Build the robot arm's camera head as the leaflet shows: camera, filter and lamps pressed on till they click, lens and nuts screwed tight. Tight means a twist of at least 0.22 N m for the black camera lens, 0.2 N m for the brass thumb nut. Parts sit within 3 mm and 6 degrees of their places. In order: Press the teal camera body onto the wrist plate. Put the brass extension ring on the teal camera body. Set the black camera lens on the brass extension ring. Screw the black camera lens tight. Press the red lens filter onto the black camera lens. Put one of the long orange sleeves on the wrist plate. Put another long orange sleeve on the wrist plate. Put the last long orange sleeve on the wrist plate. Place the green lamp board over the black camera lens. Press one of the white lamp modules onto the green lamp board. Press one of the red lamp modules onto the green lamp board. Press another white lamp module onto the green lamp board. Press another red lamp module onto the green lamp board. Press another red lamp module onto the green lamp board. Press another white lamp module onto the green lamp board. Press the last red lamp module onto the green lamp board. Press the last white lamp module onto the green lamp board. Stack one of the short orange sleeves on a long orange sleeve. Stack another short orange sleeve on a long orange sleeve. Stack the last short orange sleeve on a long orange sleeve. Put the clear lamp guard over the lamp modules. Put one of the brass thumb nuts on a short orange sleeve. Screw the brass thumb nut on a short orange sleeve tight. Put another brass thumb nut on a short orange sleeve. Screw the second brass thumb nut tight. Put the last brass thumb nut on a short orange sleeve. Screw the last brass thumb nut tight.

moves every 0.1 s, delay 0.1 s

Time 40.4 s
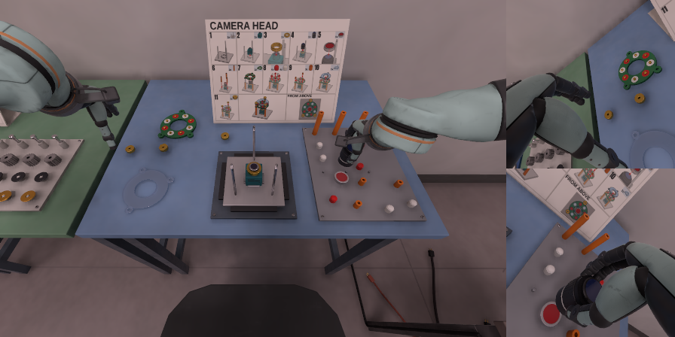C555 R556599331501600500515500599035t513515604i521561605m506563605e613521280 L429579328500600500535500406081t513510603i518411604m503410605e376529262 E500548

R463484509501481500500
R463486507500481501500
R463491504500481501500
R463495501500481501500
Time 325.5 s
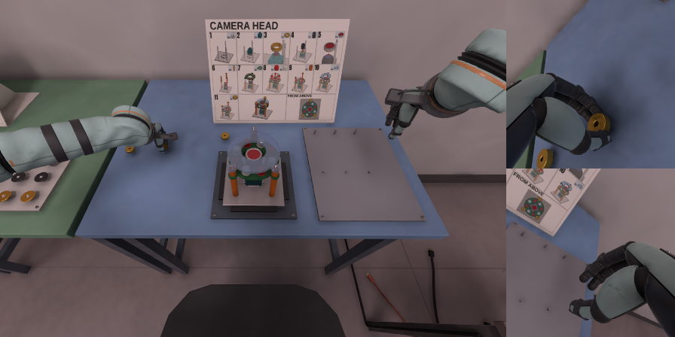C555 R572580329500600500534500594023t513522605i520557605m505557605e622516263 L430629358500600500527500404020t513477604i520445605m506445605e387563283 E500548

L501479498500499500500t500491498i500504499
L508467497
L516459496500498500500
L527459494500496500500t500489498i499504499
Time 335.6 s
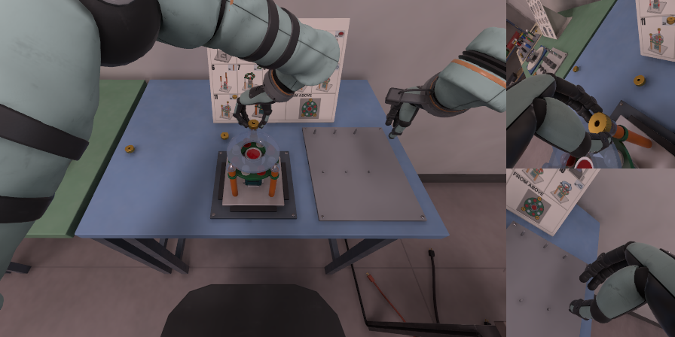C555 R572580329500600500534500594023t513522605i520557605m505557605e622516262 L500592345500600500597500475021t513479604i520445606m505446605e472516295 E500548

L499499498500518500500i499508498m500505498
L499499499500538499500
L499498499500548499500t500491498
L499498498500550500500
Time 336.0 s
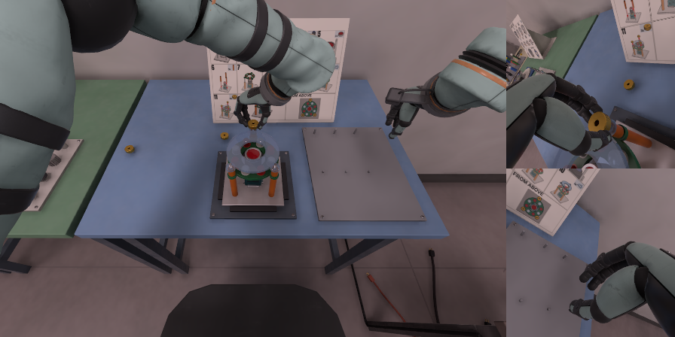C555 R572580329500600500534500594023t513522605i520557605m505557605e621516262 L500592345500600500586500449019t513477604i520445606m505446605e465513296 E500548

L499499498500549500500
L500499498500549499500
L500499498499549499500
L499499498499549499500
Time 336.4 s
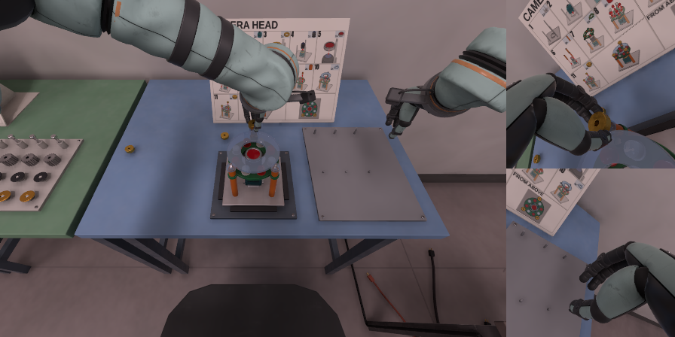C555 R572580329500600500534500594023t513522605i520557605m505557605e622516262 L501592345500600500527500404019t513477604i520445606m505446605e445511299 E500548

L499499498500549499500
L498499498500549499500
L498499498500550500500
L498499498500550500500
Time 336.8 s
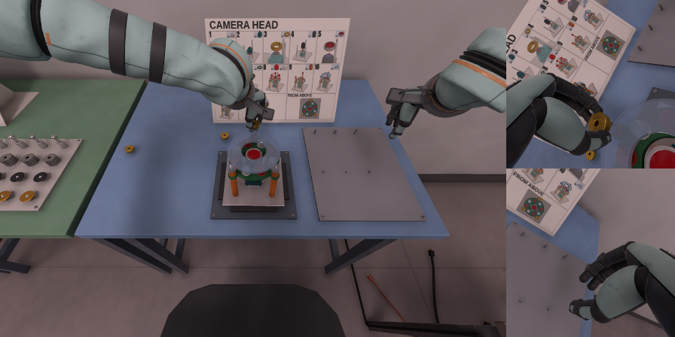C555 R572580329500600500534500594023t513522605i520557605m505557605e622516262 L501592345499600500454500411019t513477604i520445606m505445605e424521300 E500548

L498499499499549499500
L498499499499549499500
L498499499499549499500
L499500498499549499500
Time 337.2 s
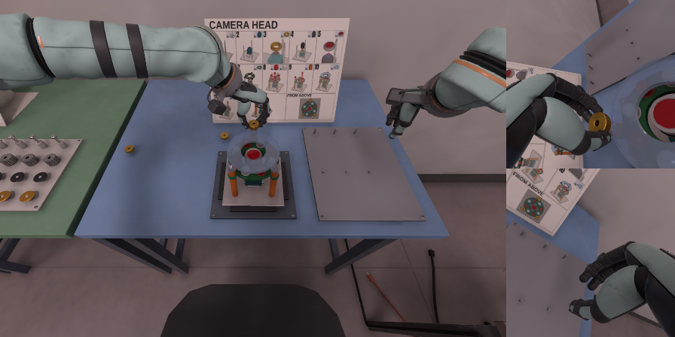C555 R572580329500600500534500594023t513522605i520557605m505557605e622516262 L501592345499600501406499467019t513477604i520445606m505445605e416535302 E500548

L499499498499550499500
L499499498499550500500e544524511
L499498498500549500500e553525509
L499498498501548500500e559520505
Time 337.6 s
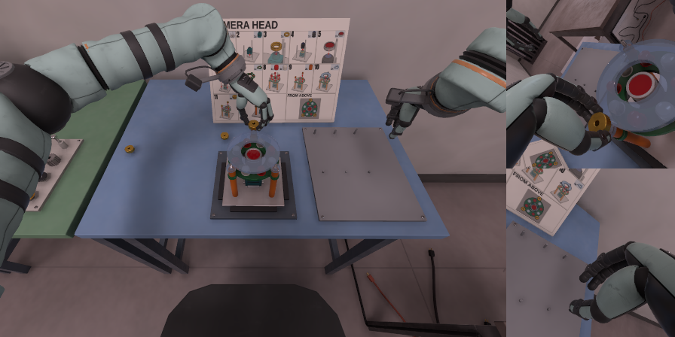C555 R572580329500600500534500594023t513522605i520557605m505557605e622516262 L501592345500600500409500541019t513477604i520446606m505446605e428549307 E500548

L499500498501542501500e558510500
L499499498500534501500e553500496
L498499499501527501500e549500494
L499500499502515502500
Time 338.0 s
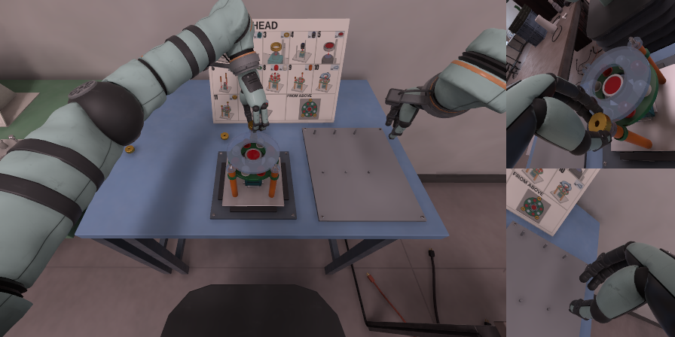C555 R572580329500600500534500594023t513522605i520557605m505557605e621516262 L501592345502600499451502587019t513478604i520446606m505446605e450554308 E500548

L499500499501504502500
L498499499
Lm500503500
hold
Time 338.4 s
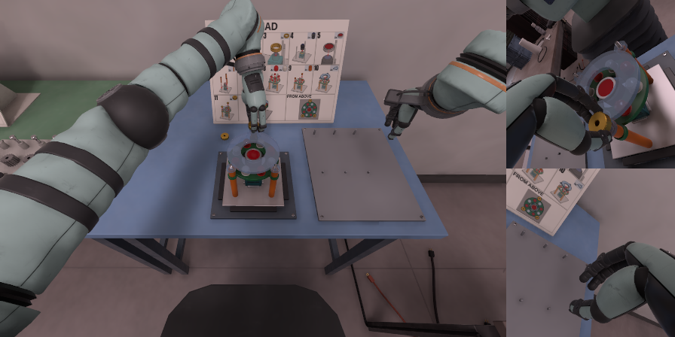C555 R572580329500600500534500594023t513522605i520557605m505557605e621516263 L501592345501600500464501593019t514478604i520446606m505446604e458555307 E500548

Lt500495499i499504499m500502500
Lt500501500i500501500m500500499
Li500499500m500499499
Lt500502500i500498500m500498500
Lt500502500i500498500m500498500
Lt500503500i500497500m500497500
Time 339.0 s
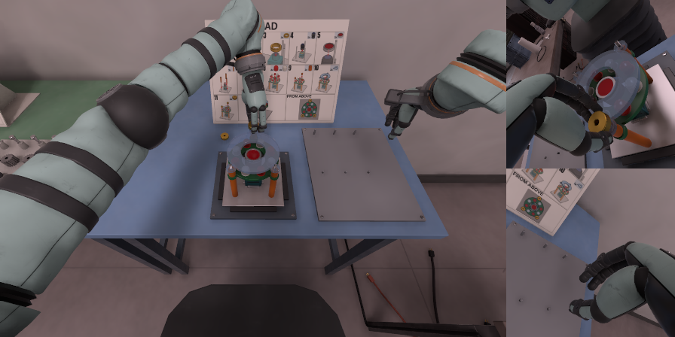C555 R572580329500600500534500594023t513522605i520557605m505557605e621516263 L501593345501600500464500593023t514479604i520443606m505444605e458555307 E500548

Lt500507500i499490499m500491500
Lt499506500i499491499
Lt499504500i500495499
Li500499500
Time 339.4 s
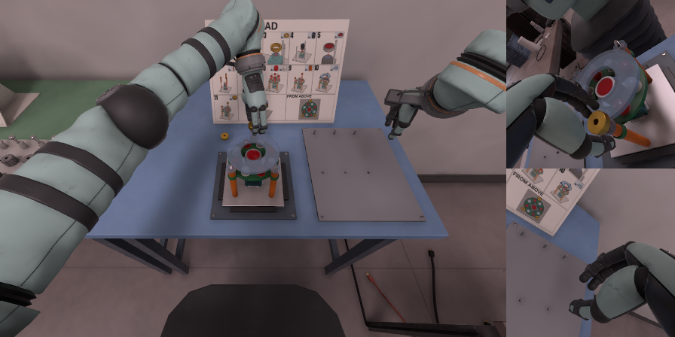C555 R572580329500600500534500594023t513522605i520557605m505557605e621516263 L501593345500600500463500593037t513485604i520435605m505436605e458555307 E500548

Li500501500
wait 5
L498499497
hold
hold
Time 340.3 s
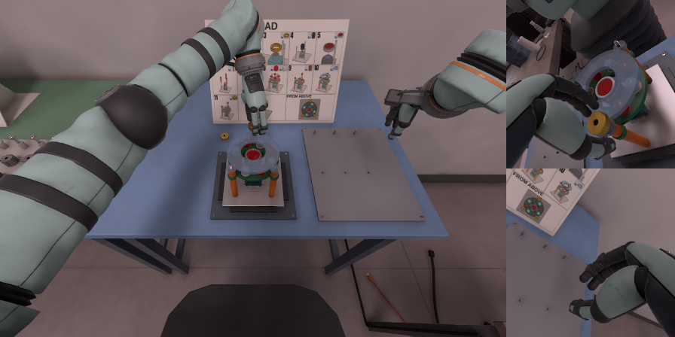C555 R572580329500600500534500594023t513522605i520557605m505557605e621516263 L501593345500600500463500593038t513486604i520435605m505435605e457555307 E500548

hold
L499498497500479500500
L499498497500458500500
L497498499500451500500
